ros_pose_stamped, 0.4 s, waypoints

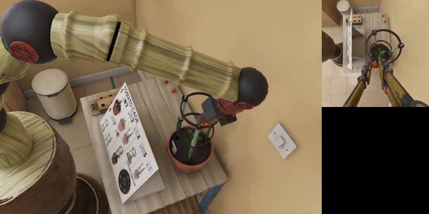R 518 -439 1170, 14 31 -94, 91 -41 0, 19. Base. Camera 104 -633 1838, 42 39 -82, 72 -70 4
pose: {position: {x: 0.5176, y: -0.4386, z: 1.1698}, orientation: {x: -0.826, y: -0.535, z: -0.147, w: 0.093}}
gripper: {position: 0.0191}
base: {forward: 0.0000, left: 0.0000, turn_left: 0.000}

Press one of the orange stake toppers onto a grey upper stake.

pose: {position: {x: 0.5185, y: -0.4333, z: 1.1685}, orientation: {x: -0.826, y: -0.536, z: -0.147, w: 0.093}}
gripper: {position: 0.0004}
base: {forward: 0.0000, left: 0.0002, turn_left: 0.000}
